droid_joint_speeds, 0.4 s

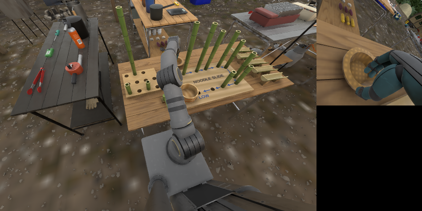R joints -7 54 -43 57 21 45 21, 655 -191 75, 0 0 -100, 73 -69 0, 32, tips 12 17 104, 18 61 106, 4 61 105. Torso joints 356. Base. Head -17 59. Camera 5 138 593, 50 -15 -86, -29 -96 0

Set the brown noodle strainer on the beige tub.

[-0.01, 0.00, -0.01, 0.01, -0.01, 0.00, 0.00, 0.61, 0.000, 0.000, 0.000, 0.000, 0.000, 0.000, 0.000, 0.000, 0.000, 0.000, 0.000, 0.000, 0.000, 0.00, 0.00]
